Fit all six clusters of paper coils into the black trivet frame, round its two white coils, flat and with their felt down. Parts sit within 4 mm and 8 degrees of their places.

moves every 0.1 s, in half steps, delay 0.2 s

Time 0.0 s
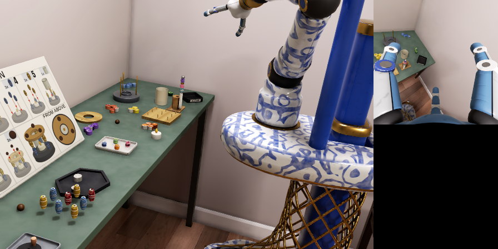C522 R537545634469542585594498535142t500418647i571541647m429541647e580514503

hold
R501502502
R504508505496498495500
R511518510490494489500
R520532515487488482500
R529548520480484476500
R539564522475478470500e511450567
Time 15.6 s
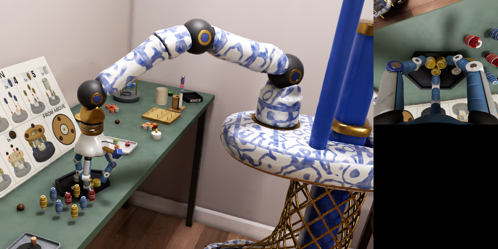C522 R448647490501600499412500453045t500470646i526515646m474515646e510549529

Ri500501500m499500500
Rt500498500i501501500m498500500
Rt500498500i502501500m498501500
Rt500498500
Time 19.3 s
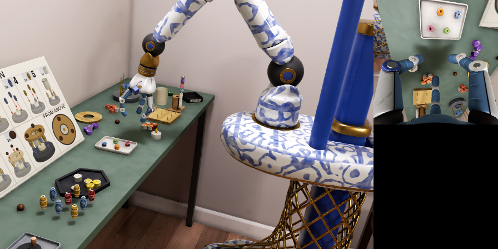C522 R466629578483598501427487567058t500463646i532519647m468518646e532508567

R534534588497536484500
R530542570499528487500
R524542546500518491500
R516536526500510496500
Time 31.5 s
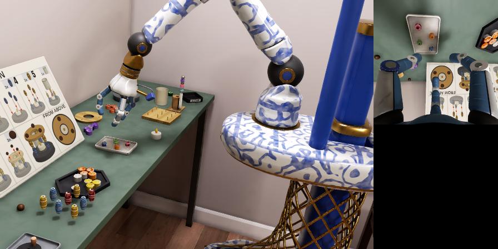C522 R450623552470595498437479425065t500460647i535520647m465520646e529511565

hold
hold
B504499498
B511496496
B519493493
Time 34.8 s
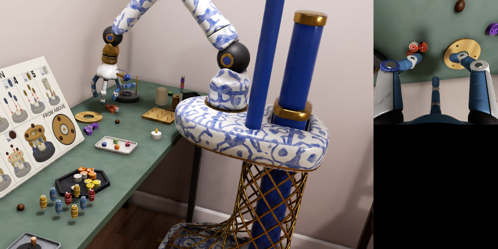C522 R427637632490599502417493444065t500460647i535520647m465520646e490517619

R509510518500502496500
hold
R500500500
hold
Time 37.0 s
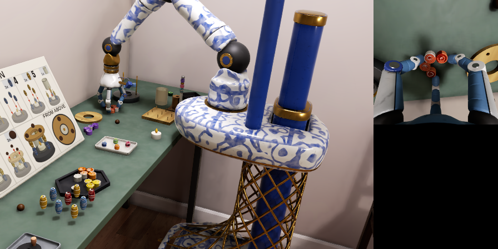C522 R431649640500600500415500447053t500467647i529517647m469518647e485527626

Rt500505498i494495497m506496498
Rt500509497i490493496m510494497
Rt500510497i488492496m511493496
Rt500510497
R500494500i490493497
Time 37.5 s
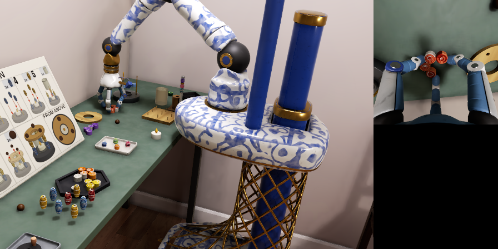C522 R431649640500600500415500447050t500468647i528517646m471517646e485527626

R500488500m509494497
R500480500
R500474500
R500470500
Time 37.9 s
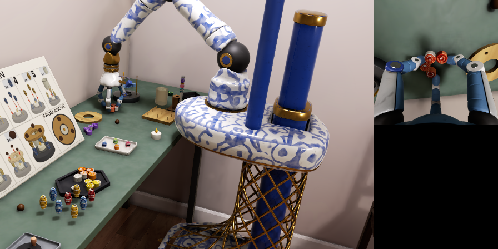C522 R431648640500600500415500447049t500468647i527517646m472517646e485527625

R500472500
R500482500
hold
R500500500
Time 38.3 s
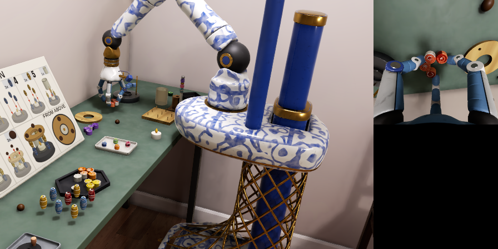C522 R431642640499600500415500447049t500468647i527517646m472517646e487523625

Ri491492496
R500498496
R501492478500498500500
R500484455499494503500
R499478427500488507500
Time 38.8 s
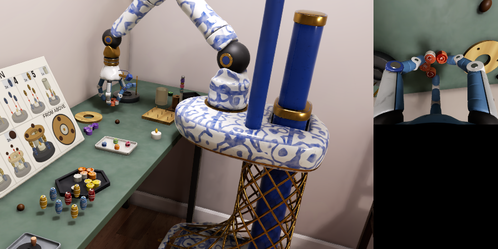C522 R431642639500600500415500447049t500468647i527516646m472517646e488523624

R498474407502484511500
R498472395502482511500
R499474392501482513500
R499476392501480513500i491492497m508493497
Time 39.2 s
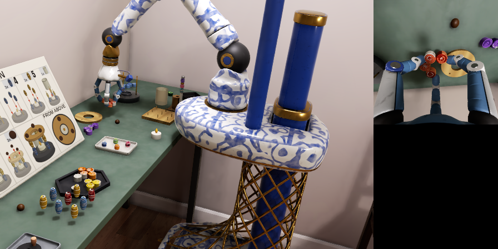C522 R430637623494600501421496439049t500468647i527516646m472517646e490517617

R499478392501480513500
R498478391500480512500
R497478393499480510500
R499480392498480508500
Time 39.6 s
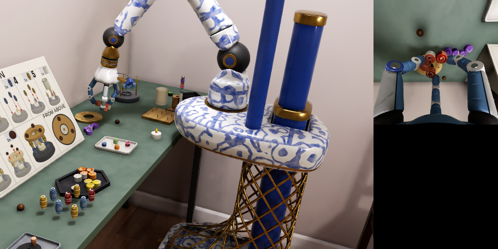C522 R430632599484599501431489428049t500468647i527516646m472516646e493510605

R499484392497482507500
R499486392497482507500
R502488393498480504500
R505494391499480503500
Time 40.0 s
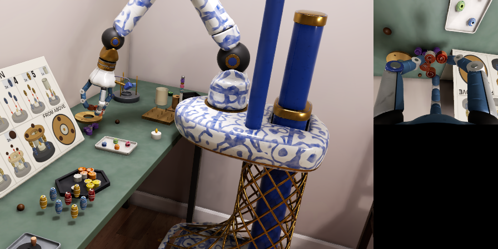C522 R429628576478598497443485420049t500468647i527516646m472516646e495506594

R507498390498480501500
R508502391497480499500
R511506392499480498500
R511512392501480497500i492491497
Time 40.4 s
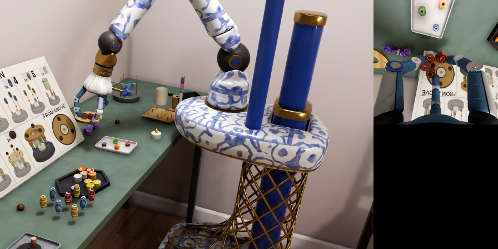C522 R431627552477597493455484412049t500468647i527516646m472516646e495507584

R511514392501480494500
R511516392503480493500
R512518391505480492500
R512520391507478489500
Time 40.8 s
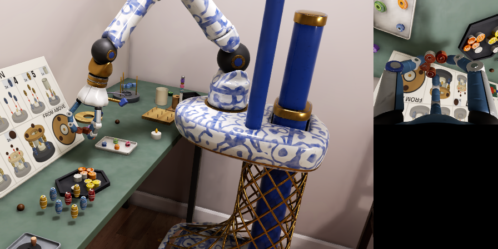C522 R433629529482598491468486406049t500468647i528516646m472516646e491512574

R511522392509478488500
R510524390509478488500
R509524393509480488500
R509526400507482489500
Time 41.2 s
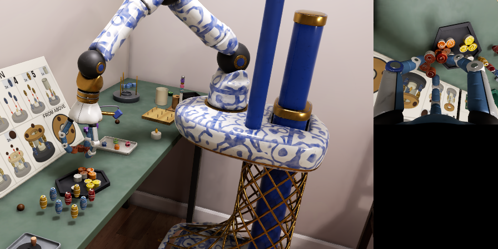C522 R436634506491600495482494402049t500468647i528516646m472516646e484522562

R508528410506484491500
R505524433502490496500m507493498
R505518455500494500500
R501508478500498500500
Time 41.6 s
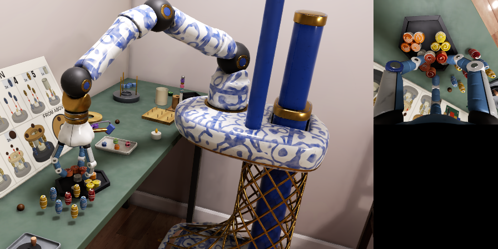C522 R438640486500600501495501400049t500468647i528516646m472516646e480540547

R499502491
hold
R500500500498500501500
hold
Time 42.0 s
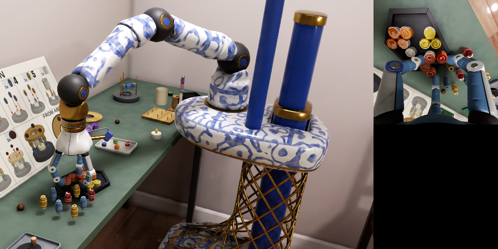C522 R438642482501600501496501400049t500467647i528516646m472516646e481546542

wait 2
R501502502
R501508502
R499510503501502502500
R499510503
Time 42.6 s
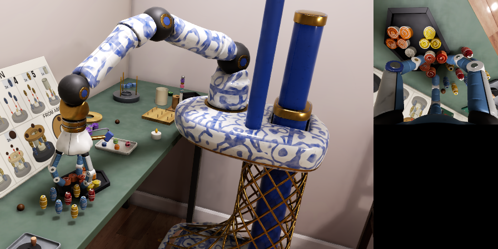C522 R439642482500600500496500400049t500467647i528516646m472516646e481546542

R501508502
R501508502
R500508500
R500508500
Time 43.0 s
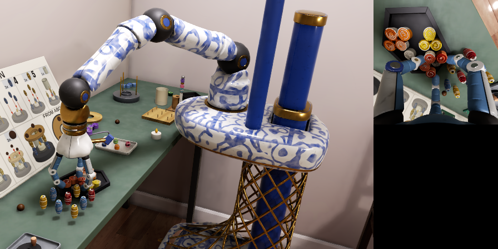C522 R438644482500600501495501400049t500467647i528516646m472516646e481547542

R500508500
R500510500
R500508500
hold
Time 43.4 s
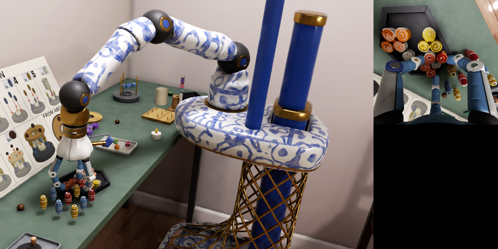C522 R439646482500600501495501400049t500467647i528516646m472516646e480548542

R502500499500498500500i492492497m506492497
hold
hold
hold
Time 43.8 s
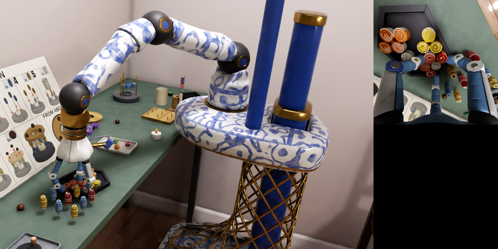C522 R439647482500600501496501400049t500467647i528515646m472516646e480548541

Rt500506498i496496499m504496499
Rt500501500i500499500m501500500
Rt500499500i501500500m499501500
Rt500499500i502501500m499501500
Rt500498500i502501500m498501500
Rt500498500i503502500m497501500
Rt500497500i504502500
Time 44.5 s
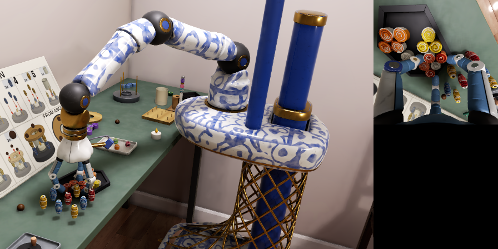C522 R439647482500600501496501400052t500465647i529516646m470516646e480548541

Ri504502500
Rt500498499
hold
R500496500
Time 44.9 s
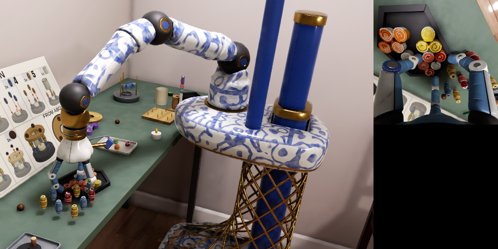C522 R439647482500600501496501400058t500462647i532518646m468517646e480548541

R500490500
R500476500
R500462500i499500500
R500452500
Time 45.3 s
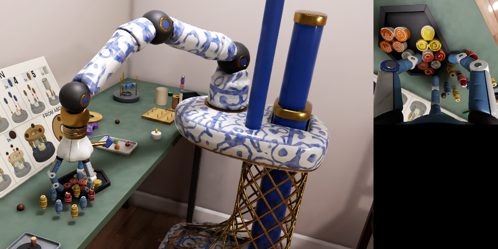C522 R439646482500600501496501400060t500461646i533518646m468517646e481548541

R501450502t500501500m500501500
R500460500i500500501
R500480500
hold
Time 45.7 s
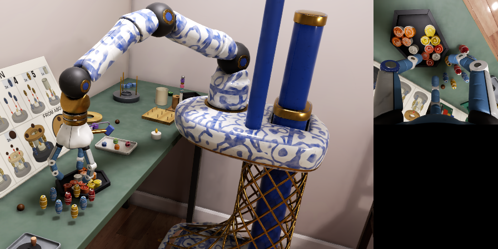C522 R439636482499600501496501400059t500461646i532518646m468518646e482543543

hold
R498502504t500504500i495498499m504498500
R495504508i495497499
R495504510t500504500
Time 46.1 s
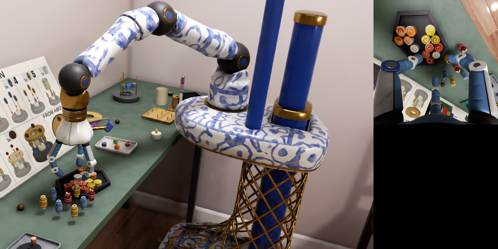C522 R439635482500600501496501400059t500462646i532518647m468518646e482542543

R493506511t500504500i496498500m504498500
R491506512497500499500t500504500m504498500
R492508514t500504500i497498500
R491508515t500504500i497498500m504498500
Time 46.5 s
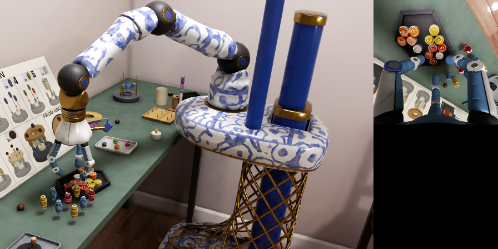C522 R437636484500600501496501400048t500467646i527516646m472516646e481542544

R491510515t500504500i497498500m504498500
R489510516t500504500i497498500
R490508518t500504500i497498500m504498500
R490508518t500504500i497498500m504498500
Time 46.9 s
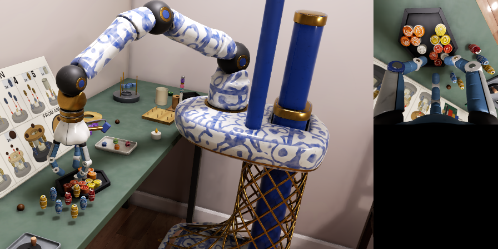C522 R435638487500600500496500400039t500472646i524514646m477513646e480542546

R491510515t500504500i497498500
R491510515t500504500i496498500m504498500
R491508515t500504500m504498500
R492506514t500504500i496498500m504498500
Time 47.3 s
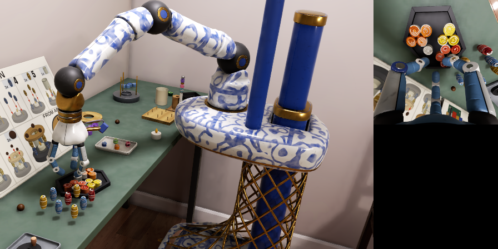C522 R433640491500600500496500400029t500478646i520511646m481511646e478542548

R493506511499500498500t500504500i496498500m504498500
R494506509t500504500m504498500
R495506508t500504500i496498500m504498500
R499514506t500504500i496498500m504497500
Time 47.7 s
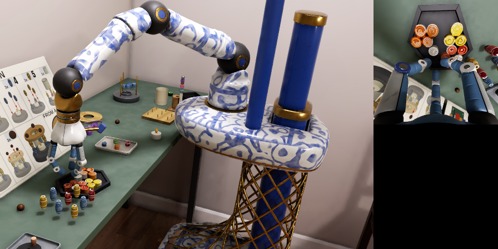C522 R431642493500600499496499400021t500482646i516509646m485509646e477543550

R499522503t500504500m504497500
R500522500t500504500i496498500m504497500
R499516498t500504500i496498500
R502508496t500501500i498499499m502499499
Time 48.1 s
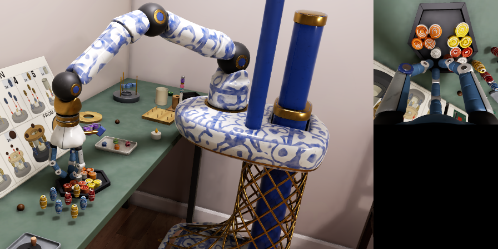C522 R431645494501600499496499400011t500487646i512507646m489506647e476544550

R504502495t500504498i495497497m506496497
R505500492t500507496i491495495m510494494
R503500493t500508496i491495495m510494494
R503500493
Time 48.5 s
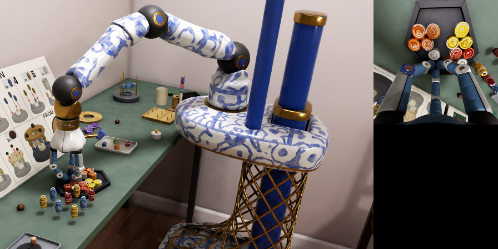C522 R431647493501600499496499400002t500490645i508505645m493504645e476546549

R502498496t500497501i503502502m498502501
Rt500499501i500500501m501500500
hold
R498496504t500502499i497499498m504498498
